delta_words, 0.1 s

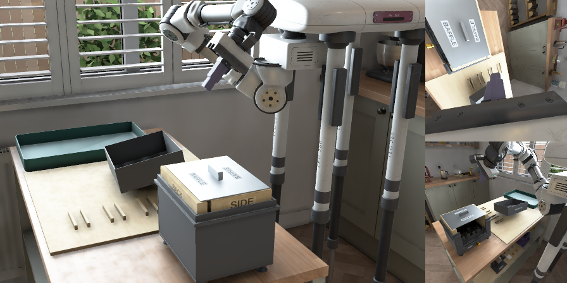R -7 300 1276, -57 77 -28, -70 -63 -33, 0. Base. Camera 711, 0 33 94, 100 -1 0

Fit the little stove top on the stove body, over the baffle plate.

R right 2 down 20 near 19 ccw 1 tipright 3 open 40
